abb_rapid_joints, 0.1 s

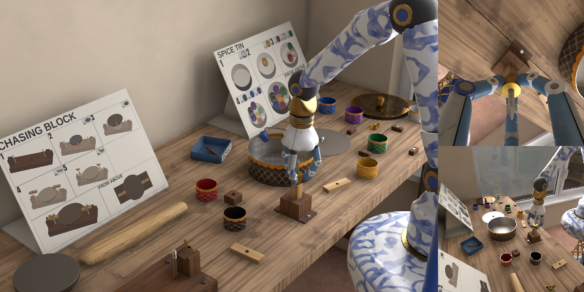R joints 2 21 17 119 -9 41 82, 445 86 114, 1 1 -100, 48 -87 0, 22, tips 0 -19 147, 18 8 146, -15 11 146. Torso joints 521. Base. Camera -612 959 941, 75 -45 -48, -52 -85 -1
MoveAbsJ [2.5,20.9,17.4,118.6,-9.1,41.0,81.7], vmax, fine, tool0;
g_MoveTo 21.9;
Set_thumb [0.0,-19.0,146.6];
Set_index [17.8,7.7,146.0];
Set_middle [-15.1,10.7,145.9];
Set_torso [521.0];
Set_base [0.0,0.0,0.0];

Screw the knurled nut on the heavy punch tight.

MoveAbsJ [-0.2,20.7,14.4,118.6,-7.8,40.9,92.4], vmax, fine, tool0;
g_MoveTo 6.7;
Set_thumb [0.0,-8.7,142.2];
Set_index [4.7,3.9,140.4];
Set_middle [-5.5,0.5,140.0];
Set_base [0.1,0.0,0.0];
